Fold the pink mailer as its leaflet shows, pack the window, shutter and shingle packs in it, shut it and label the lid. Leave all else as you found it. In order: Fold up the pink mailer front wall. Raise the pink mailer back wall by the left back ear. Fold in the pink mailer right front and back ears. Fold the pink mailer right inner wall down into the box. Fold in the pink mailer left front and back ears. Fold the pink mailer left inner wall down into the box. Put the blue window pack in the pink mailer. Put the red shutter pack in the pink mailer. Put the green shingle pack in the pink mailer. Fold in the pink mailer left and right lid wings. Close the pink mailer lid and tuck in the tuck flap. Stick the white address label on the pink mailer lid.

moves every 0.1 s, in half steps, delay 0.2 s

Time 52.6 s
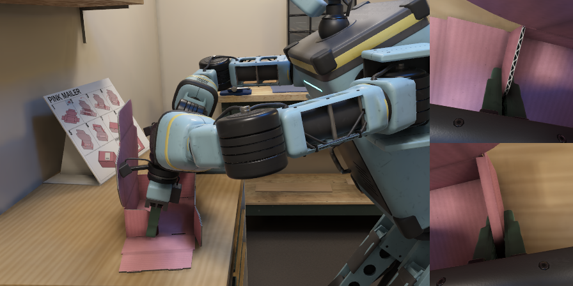C514 R458610546461592498495500600010e496541620 L458614491475597500497500600002e510546425

R488512509499500529500
R486510508500500531500
R484510508500502531500
R485512506499502529500
R489512507499502521500
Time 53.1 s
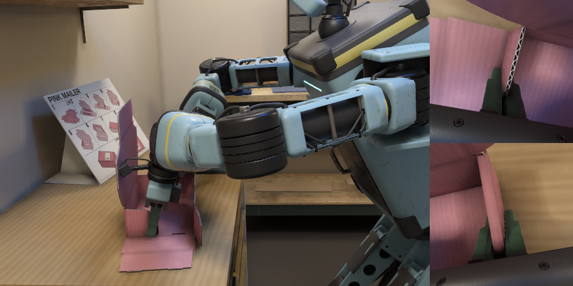C514 R456611546442582497495500600010e497543621 L458614491475597500497499600002e509546425

hold
hold
R498518507502502493500
R500518508503500479500
R500516508503500470500
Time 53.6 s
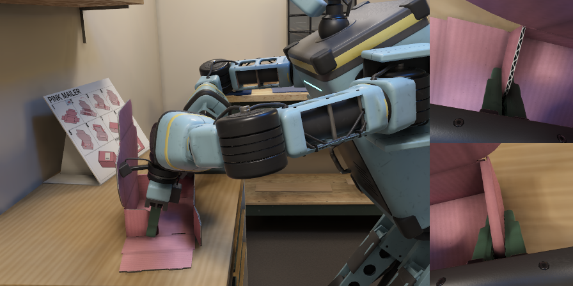C514 R455610546436577496495501600010e497544621 L458614491475597500497499600002e509546425

R500512506502502467500
R502506506502502462500
R503502505503502464500
R501500504502502477500
hold
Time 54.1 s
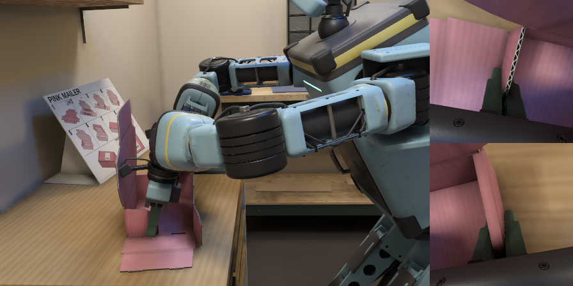C514 R457612546462592498495500600010e496542620 L458614491475597500497499600002e509546425

hold
hold
R497500503499500498490
L499518496499500496522
R495500503499502498500 L499508496
L500492494498500494537
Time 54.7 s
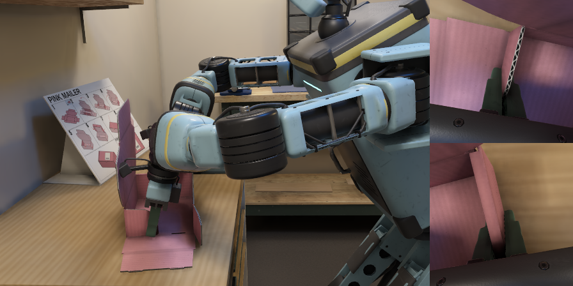C514 R457612546465594498494500600009e496542620 L458614491475597500497499600002e510546425

R497500503 L505448488
L511406489501496498520
R502500499 L522412488511480493500
L524442488517462485509
L521468486520454482500
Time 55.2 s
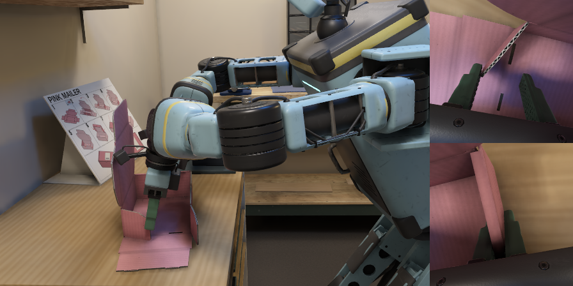C514 R457612547466594498495500600009e496542620 L460601489478597501494498600055e511540421

R500502500 L519482487520452482508
R500502500 L522490490520450482500e517500477
R500502500e497494497 L520494491522450482507e522502474
L518496489523450484500
L518498489521452484507
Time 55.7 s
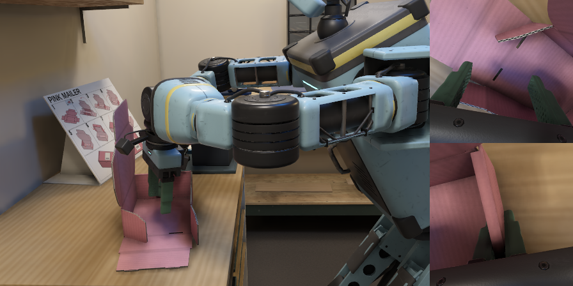C514 R457613547466594498495501600009e496542620 L466593486491599512451485586078e516539415

R500502500 L520500491520452482500
R500502500 L518498491522452482507
L518500489523450484500
R500504500 L518502489521450484507
L518504491521452484500
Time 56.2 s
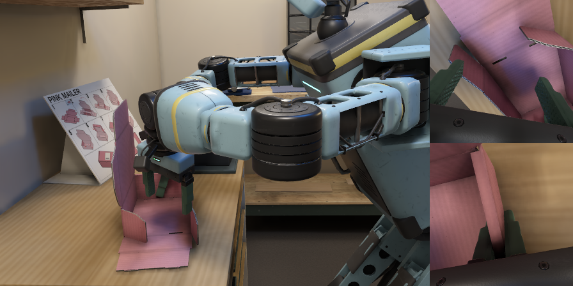C514 R457613547466594498495501600009e496541620 L470592483497596527419482555093e522542409

L520508491522452482507
L520518489522452482500e541510468
L516534490521454484500e538510473
R500504500 L509570496512470491500
R500506500 L504594499505486497500
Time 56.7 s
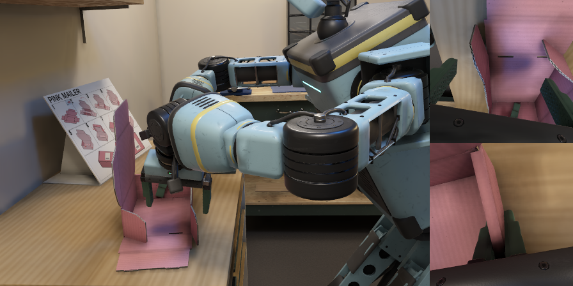C514 R457613547465594498495500600009e496541620 L476595480494589546400491505107e534546399

L502570499
L499526498
hold
hold
hold
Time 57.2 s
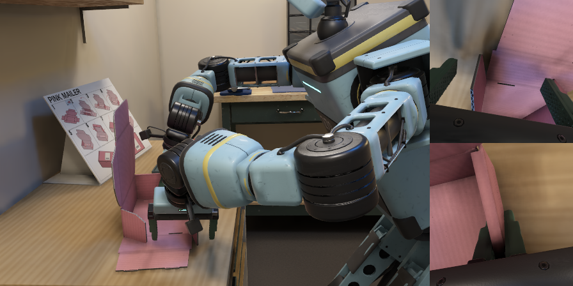C514 R457613547465594498495500600009e496541620 L477610480492587549400494494107e535551399

hold
L500498500
hold
L500498500
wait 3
L479502489508502500500
